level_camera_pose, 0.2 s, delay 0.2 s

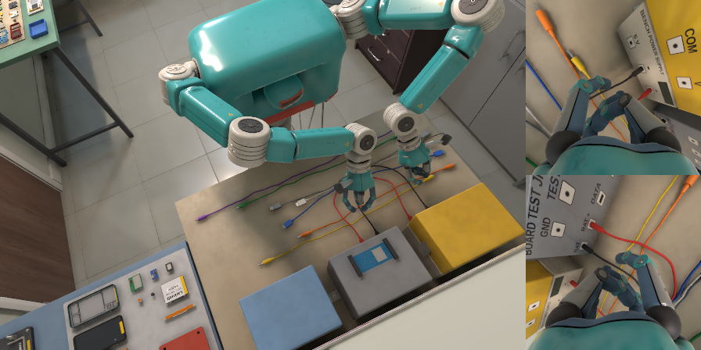R 155 937 351, 3 82 -58, -4 58 82, 0, tips 0 24 80, 13 0 124, 0 -5 96, -13 0 123. L 345 939 436, 40 82 -42, 56 -58 -59, 0, tips 0 -24 80, 13 0 123, 0 5 97, -14 0 123. Base. Camera 1021, -11 89 45, 99 13 0
R539734338503582442496558582000t500500500i500500500m500500500r500500500 L586735359540582458556442441000t500500500i500500500m500500500r500500500 B500500500

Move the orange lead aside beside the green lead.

R534733336487582444519558580000t500500505i500500501m500493489 L589733361549582470570442458000t500500505m500507488
